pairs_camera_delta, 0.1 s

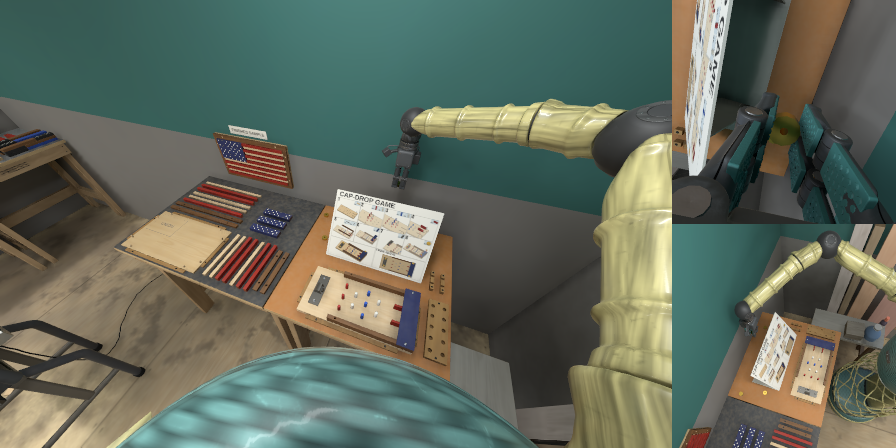R 250 -167 884, 0 69 73, 35 -68 64, 22. Base. Camera 1683, 0 -69 -72

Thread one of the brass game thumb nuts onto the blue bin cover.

position x=-16 y=+35 z=-39 rotation rx=-0.5 ry=-0.1 rz=+0.1 grip=-22 | base forward=+0 left=+0 turn_left=+0.0
